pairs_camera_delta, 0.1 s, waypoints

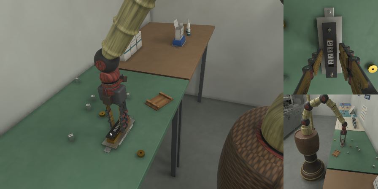R -95 117 841, 7 82 56, 91 18 -37, 43. Base. Camera 618, -7 -82 -57

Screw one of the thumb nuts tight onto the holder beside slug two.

position x=+0 y=-9 z=-9 rotation rx=-0.1 ry=+0.8 rz=+0.6 grip=+3 | base forward=+0 left=-1 turn_left=+0.0
